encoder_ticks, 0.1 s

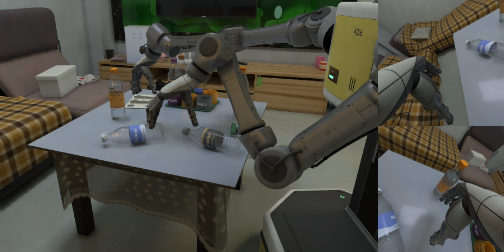R joints 56 59 -52 93 52 -86 83, 729 -382 660, -10 16 -98, 76 -63 -18, 91, tips 10 -3 134, 25 104 136, 6 105 135, -11 105 132. L joints 40 -5 -30 110 -7 -115 38, 597 0 684, 0 0 -100, -100 0 0, 104, tips 9 10 133, 25 -112 135, 7 -113 135, -11 -113 131. Torso joints 423. Base. Camera 570 801 1022, -2 -92 -40, -100 2 0
2685,2722,1457,3107,2645,1074,2996,91,10,-3,134,25,104,136,6,105,135,-11,105,132,2500,1996,1705,3304,1967,735,2485,104,9,10,133,25,-112,135,7,-113,135,-11,-113,131,423,0,0,2048

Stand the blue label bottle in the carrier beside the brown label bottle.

2729,2618,1431,3028,2623,979,3148,91,10,-3,134,25,104,136,6,104,135,-11,104,131,2501,1996,1705,3304,1967,734,2485,104,9,10,133,25,-112,135,6,-113,135,-11,-113,131,423,0,0,2048
